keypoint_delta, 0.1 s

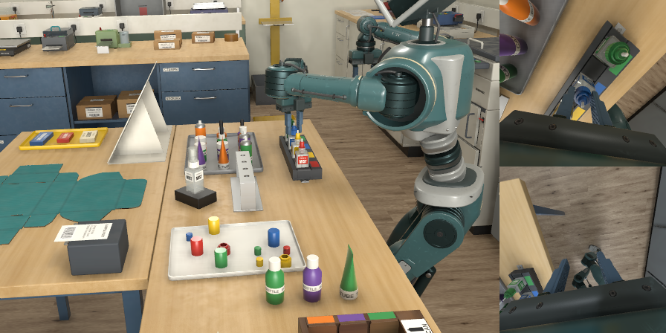R 409 459 2023, 0 100 0, 99 0 15, 52. L 133 556 1773, 1 100 1, 90 -1 44, 29. Base. Camera 650, -1 36 93, 100 2 0

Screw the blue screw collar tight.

R500500500 L500500500511500504486500494 B500500500
